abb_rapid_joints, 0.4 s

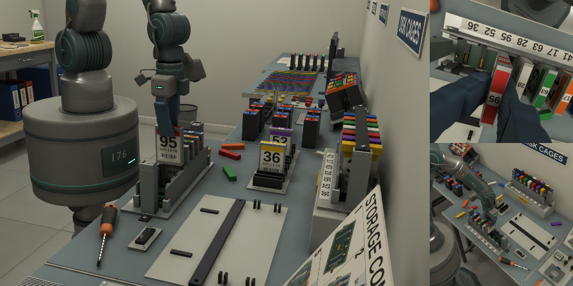R joints 9 14 134 0 31 -25, 397 -59 1014, 0 0 -100, -27 96 0, 14. Torso joints 251. Base. Camera 1017 -831 1343, -50 79 -34, 84 54 2
MoveAbsJ [9.1,14.3,134.0,0.0,31.5,-24.8], vmax, fine, tool0;
g_MoveTo 14.1;
Set_torso [251.4];
Set_base [0.0,0.0,0.0];

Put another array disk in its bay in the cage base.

MoveAbsJ [9.1,17.4,134.3,0.4,28.7,-24.6], vmax, fine, tool0;
g_MoveTo 0.2;
